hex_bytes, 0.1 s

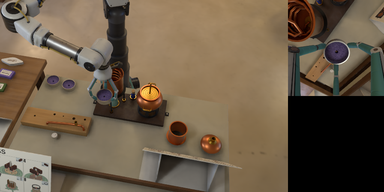R -126 1093 851, 0 100 1, -4 1 -100, 71, tips 0 -39 198, 37 22 199, -38 22 199. Base. Camera 1365, 4 79 61, 100 -6 0

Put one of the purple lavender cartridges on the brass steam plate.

9237AE7C980380680AAD5800800800800800800800800800800800800
